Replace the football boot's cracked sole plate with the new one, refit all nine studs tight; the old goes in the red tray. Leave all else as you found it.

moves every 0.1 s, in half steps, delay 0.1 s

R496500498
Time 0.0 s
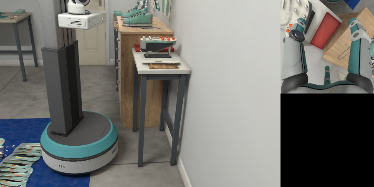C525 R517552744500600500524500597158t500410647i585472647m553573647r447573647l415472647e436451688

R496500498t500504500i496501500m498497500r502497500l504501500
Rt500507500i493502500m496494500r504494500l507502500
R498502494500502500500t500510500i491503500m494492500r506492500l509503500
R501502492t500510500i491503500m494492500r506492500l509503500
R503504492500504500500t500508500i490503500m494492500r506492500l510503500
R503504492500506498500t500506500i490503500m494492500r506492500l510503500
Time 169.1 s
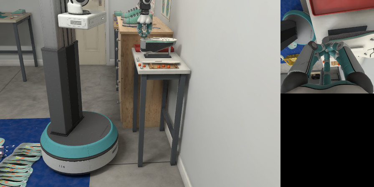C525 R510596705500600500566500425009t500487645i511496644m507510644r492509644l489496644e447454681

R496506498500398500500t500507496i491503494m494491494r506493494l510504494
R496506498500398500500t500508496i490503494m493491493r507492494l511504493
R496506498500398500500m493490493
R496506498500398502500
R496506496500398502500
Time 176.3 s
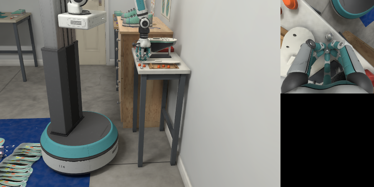C525 R509631677500600500512500599020t500482645i517494645m510514645r489515645l482493645e470473672

Ri502500500
R496498500i501500500r498502501l499500500
R496496500i500500501l501500500
R498496498t500496501i503500501m502502501r498502501l497500501
Rt500501500i498501499m498497499r502497499l501501500
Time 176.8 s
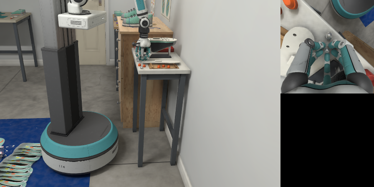C525 R509630677500600500512500599026t500479645i519493645m512517645r487517646l480493645e470472672

Rt500498502i503500501m502501501r499501501l498500502
Rt500500501i499500500m499499499r501499499l501500500
Rt500504498i494502497m497495497r504495497l507502497
Rt500500501i502499501m501502501r499502501l499500501
Rt500499501
Rl496499502
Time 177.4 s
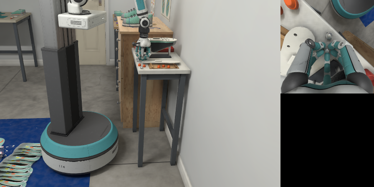C525 R509630677500600500512500599024t500479646i518494645m511515645r489516645l481494645e470472672

hold
hold
R496488498
R496472498
R498446498
R498422498
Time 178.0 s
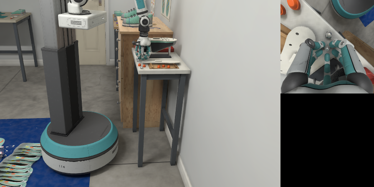C525 R509627677500600500512500599029t500478647i521493646m513518646r487518647l479493647e468470672

R498402498
R496392500
R498390500
R502396502502498502500
R517418515502488502500
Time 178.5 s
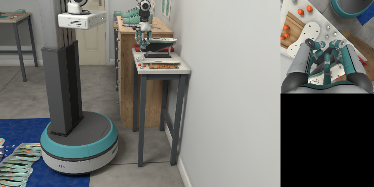C525 R509600677501600500512500599029t500478647i521493646m513518646r487518647l479493647e449454670

R528444528500478500500
R528472528500478500500
R521492521500484500500
R509500511500492500500
hold
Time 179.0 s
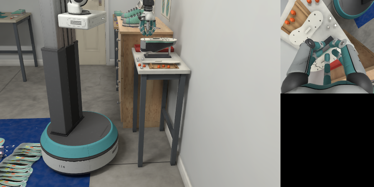C525 R515587684500600500498500600029t500478647i521493646m513518646r487518647l479493647e443451671

hold
hold
Rt500499500i501500501m501501500l499500500
Rt500490503i513496504m506508503r494508503l486496504
Rt500470507i543486506m517523506r483523506l456486506
